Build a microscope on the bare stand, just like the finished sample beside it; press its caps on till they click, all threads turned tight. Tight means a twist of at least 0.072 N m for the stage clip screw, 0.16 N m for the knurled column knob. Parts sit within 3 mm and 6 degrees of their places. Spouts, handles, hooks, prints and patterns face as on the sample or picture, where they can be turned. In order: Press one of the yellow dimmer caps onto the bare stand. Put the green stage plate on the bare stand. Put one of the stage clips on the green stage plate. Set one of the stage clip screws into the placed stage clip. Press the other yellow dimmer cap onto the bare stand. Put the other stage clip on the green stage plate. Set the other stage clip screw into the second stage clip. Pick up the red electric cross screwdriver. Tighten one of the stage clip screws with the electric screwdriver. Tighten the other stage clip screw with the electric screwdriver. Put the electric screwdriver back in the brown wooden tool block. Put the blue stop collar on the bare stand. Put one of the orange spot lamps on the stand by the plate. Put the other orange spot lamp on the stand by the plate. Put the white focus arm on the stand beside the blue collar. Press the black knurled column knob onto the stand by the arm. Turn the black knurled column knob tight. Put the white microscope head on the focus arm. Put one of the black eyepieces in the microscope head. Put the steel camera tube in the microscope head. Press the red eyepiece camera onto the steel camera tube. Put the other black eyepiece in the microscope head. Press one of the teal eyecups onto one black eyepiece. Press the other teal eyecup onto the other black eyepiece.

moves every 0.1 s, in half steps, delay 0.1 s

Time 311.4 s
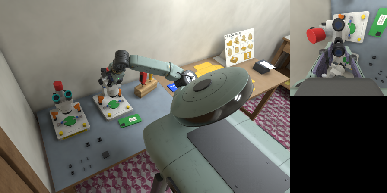C543 R463678473471586543547551428032e564658455

R500500500
hold
R498504504
R498508504
R498510506
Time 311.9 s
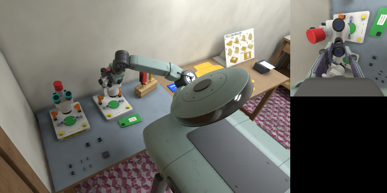C543 R462679473471586542547551428032e564659455

R498510504
R498510504
R496510504
R496510506
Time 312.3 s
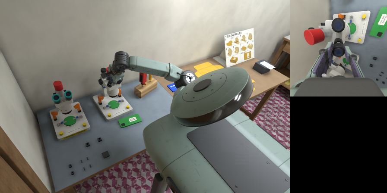C543 R462681474471586542547551428032e564660455

R496510506
R498510506
R498510504
R498510504
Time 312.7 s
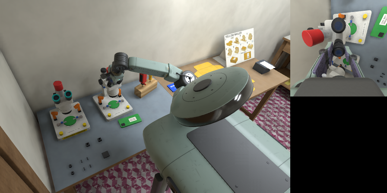C543 R461684476471586542547551428032e564661456

R496510504
R496510506
R496510506
R498510506
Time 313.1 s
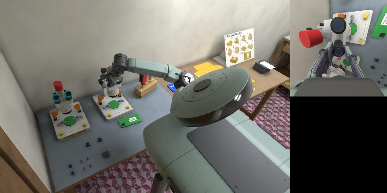C543 R460686477471586542547551428032e563662456

R498510504
R498512506
R500500502
R500500500
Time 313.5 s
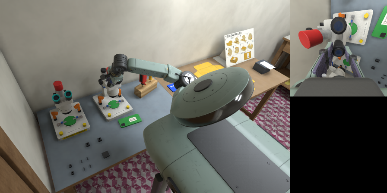C543 R460686477471586543547551428032e563662457

R500500500
hold
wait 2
R500500500500500500513
R502498500
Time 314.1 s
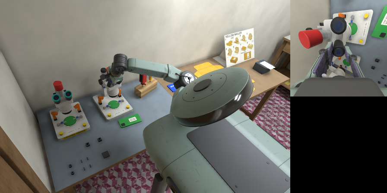C543 R460686477471586542547551428032e563662457

hold
hold
hold
hold
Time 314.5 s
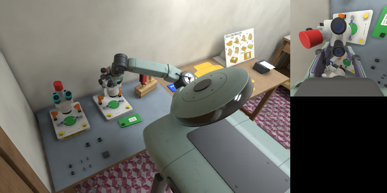C543 R460685477471586542547551428045e564662456

R504484490
R511466482
R523448475
R537446476498500498510
